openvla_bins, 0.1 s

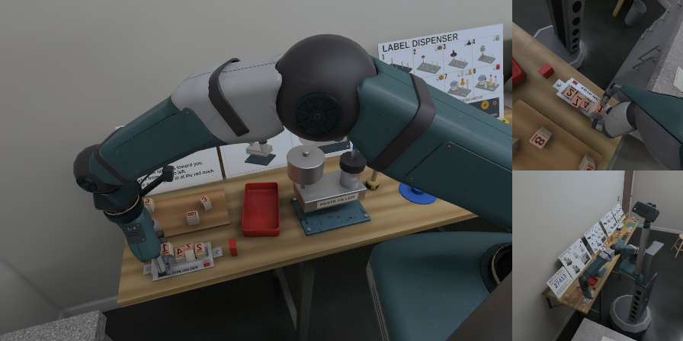R -204 149 632, 1 22 98, 16 96 -22, 0, tips 19 55 116, 24 88 99, 5 41 64. Camera 576, -7 -75 -66

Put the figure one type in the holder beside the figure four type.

128 129 129 127 136 128 0 128 128 128 128 128 128 128 128 128
